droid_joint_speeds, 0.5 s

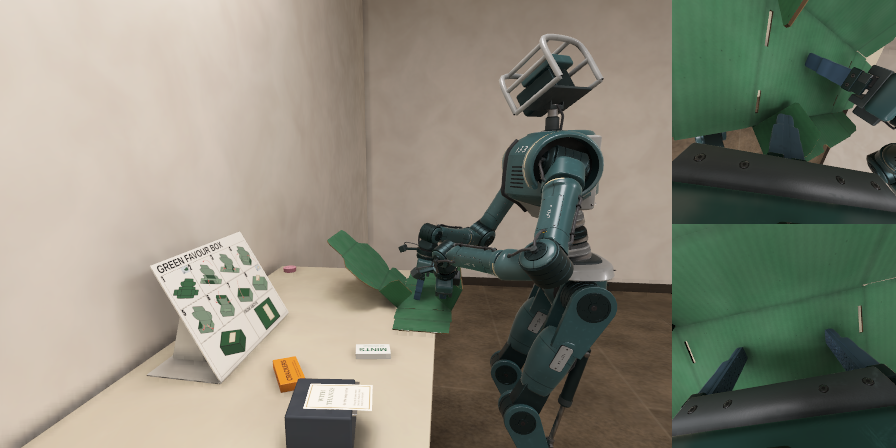R joints 27 7 -52 92 17 -96 52, 424 -18 796, 20 0 -98, 0 -100 0, 109. L joints 20 50 -51 114 73 -56 41, 342 107 829, 4 -63 -78, -2 -78 63, 0. Torso joints 446. Base. Camera 346 1390 1266, 25 -96 -16, -97 -25 -4

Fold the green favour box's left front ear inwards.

[0.00, 0.00, 0.00, 0.00, 0.00, 0.00, 0.00, 0.00, -0.02, -0.06, -0.03, -0.05, 0.06, 0.01, -0.06, 1.00, 0.000, 0.000, 0.000, 0.000]
